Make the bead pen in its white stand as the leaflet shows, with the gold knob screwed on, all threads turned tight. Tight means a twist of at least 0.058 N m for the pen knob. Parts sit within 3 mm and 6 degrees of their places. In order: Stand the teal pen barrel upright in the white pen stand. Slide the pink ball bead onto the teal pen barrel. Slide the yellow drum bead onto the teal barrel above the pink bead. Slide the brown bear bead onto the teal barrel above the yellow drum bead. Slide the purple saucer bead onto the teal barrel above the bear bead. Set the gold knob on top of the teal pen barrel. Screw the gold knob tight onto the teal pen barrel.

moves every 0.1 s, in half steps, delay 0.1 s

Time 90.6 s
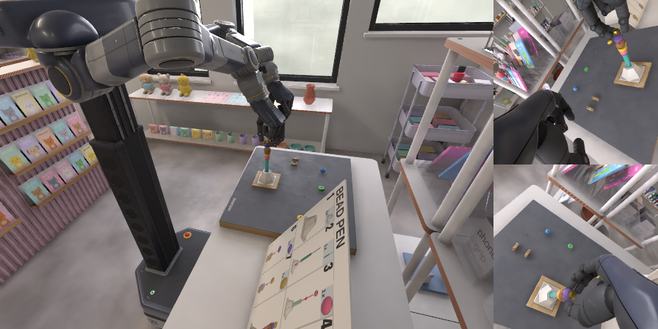C535 R513597419479598504596522482018t515530624i524564625m507564625r490541566l479539560e469514351 L527603470500600500438500578018t517476606i517430608m506457574r490460566l478461560e472539557

R497500499501402502500
R497498499502406499500e482532462
R497500499502408499500
R496500500500408500500
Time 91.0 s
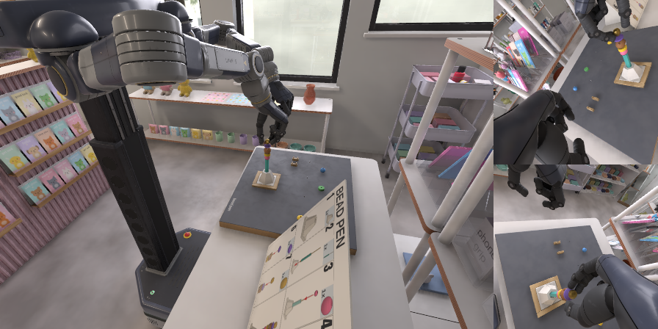C535 R513596419481598488583522552018t515530624i524564625m507564625r490541566l479539560e465521343 L527603470500600500438500578018t517476606i517430608m506457574r490460566l478461560e472539557

R496500500500408500500
R496498500500406500500e510578501
R495500499500402500500
R495500499502394499500e521546527
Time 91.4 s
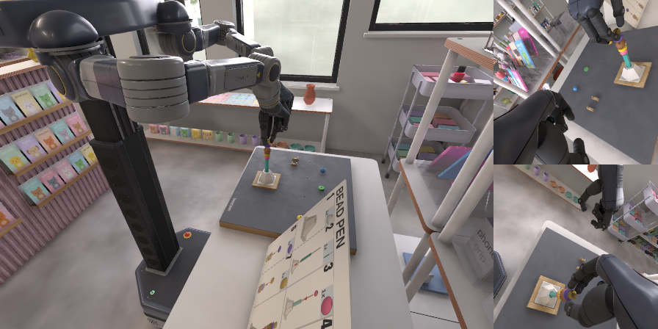C535 R513596419493597479529522593018t515530624i524563625m507564625r490541566l479539560e466536343 L527603470500600500438500578018t517476606i517430608m506457574r490460566l478461560e472538557

R495500499502390499500
R495500499502388499500e536514553
R495500499500388500500
R496498498500388500500e536488564
